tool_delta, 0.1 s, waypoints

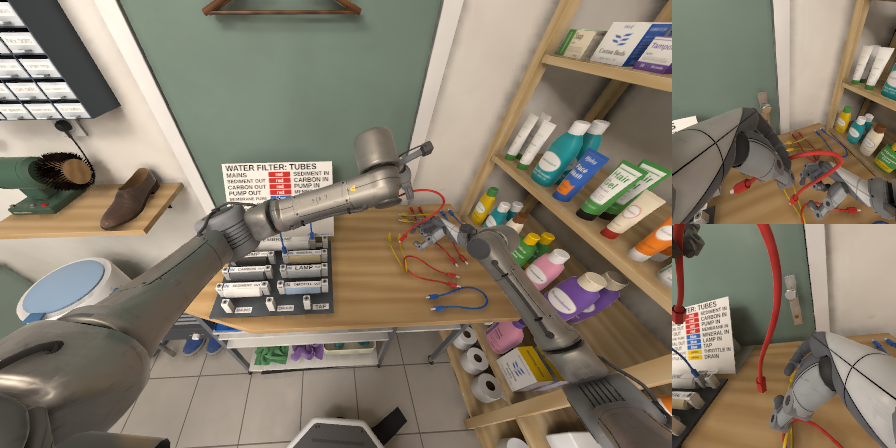R 253 543 507, -75 66 7, 6 -4 100, 19, tips 16 26 122, 17 76 123, 6 47 80, -11 43 71. L 201 360 504, 53 85 -3, -4 0 -100, 0, tips 19 -45 123, 19 -59 124, 7 -48 68, -11 -47 60. Base. Head 3 43. Camera 1534, 0 69 73, 100 0 0

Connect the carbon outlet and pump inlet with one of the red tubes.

R528499520498504502499t500500500i500499501m500501499r500500499 L500500501t504471483i506527481r500500500 B500500500 E498500
